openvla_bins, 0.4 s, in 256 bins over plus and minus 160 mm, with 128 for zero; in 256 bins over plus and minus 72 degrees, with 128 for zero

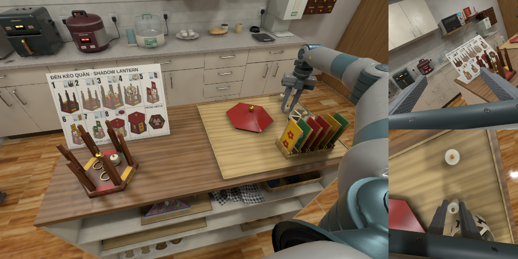R 460 -108 883, -2 76 65, 95 21 -22, 27. L -611 160 248, 24 -63 74, 92 40 5, 128. Base. Head -28 45. Camera 581, 0 -71 -70

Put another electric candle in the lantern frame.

114 106 97 128 126 126 43 128 128 128 128 128 128 255 128 128 128 128 128
